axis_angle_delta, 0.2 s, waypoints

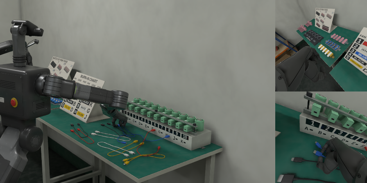R 572 -223 -4, 15 23 -96, 84 -54 0, 4, tips 18 33 106, 18 59 108, 7 44 67, -10 41 58, -21 40 53. L 474 428 320, 15 -26 -95, -65 -75 11, 14, tips 17 -27 107, 17 -67 108, 7 -44 74, -10 -40 66, -21 -39 59. Base. Camera -1198 -1433 776, 83 50 -25, 52 -85 1

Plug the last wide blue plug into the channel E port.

right position: 0.0 0.0 0.6; rotation: -0.06 0.74 -0.67 0.3; gripper: 0.0; thumb: 0.0 0.6 -0.3; index: 0.1 -0.8 -0.4; middle: 0.0 0.0 -0.3; ring: 0.0 0.1 -0.2; little: 0.0 0.0 -0.1
left position: 0.1 0.0 0.0; rotation: 0.96 0.27 0.02 0.1; gripper: 1.4; thumb: 0.0 0.1 0.0; index: 0.0 0.0 0.0; middle: 0.0 0.0 0.0; ring: 0.0 0.0 0.0; little: 0.0 0.0 0.0
base: 0.0 0.0 0.0
